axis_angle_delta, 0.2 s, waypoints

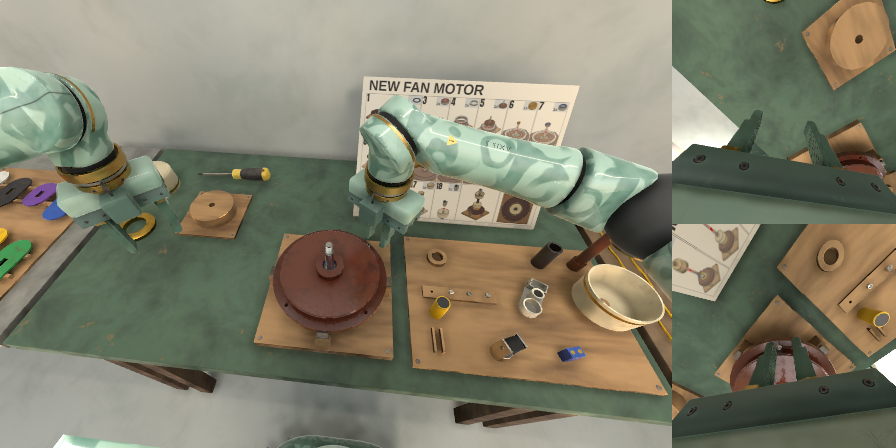R 476 -38 93, 1 0 -100, -59 -81 -1, 23. L 409 334 138, 0 -1 -100, 64 -76 1, 59. Base. Head 6 50. Camera 164 8 493, 64 6 -77, 10 -100 0

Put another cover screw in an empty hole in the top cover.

right position: -1.8 -4.4 -0.6; rotation: 0.00 0.00 1.00 17.9
left position: 0.0 0.0 0.0
base: 0.0 0.0 0.0
head: 0.1 0.0
